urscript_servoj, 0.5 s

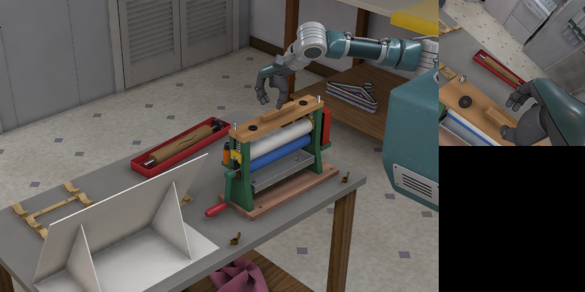R joints 68 43 -66 102 47 -77 50, 613 -122 290, 0 -1 -100, 100 7 0, 31, tips 14 24 125, 23 70 125, 6 70 125, -10 41 62, -22 38 57. Torso joints 796. Base. Camera -490 1058 1116, 64 -57 -51, -67 -74 -1
servoj([1.1929, 0.7508, -1.1524, 1.7772, 0.8281, -1.3521, 0.8720])
rq_move(173)
set_thumb([0.014, 0.024, 0.125])
set_index([0.023, 0.070, 0.125])
set_middle([0.006, 0.070, 0.125])
set_ring([-0.010, 0.041, 0.062])
set_little([-0.022, 0.038, 0.057])
set_torso([0.796])
set_base([0.000, 0.000, 0.0000])

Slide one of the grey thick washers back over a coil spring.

servoj([1.1930, 0.7482, -1.1523, 1.7796, 0.8277, -1.3533, 0.8727])
set_index([0.023, 0.071, 0.125])
set_middle([0.006, 0.069, 0.125])
set_ring([-0.010, 0.041, 0.065])
set_little([-0.021, 0.039, 0.060])
set_base([0.000, 0.000, -0.0002])
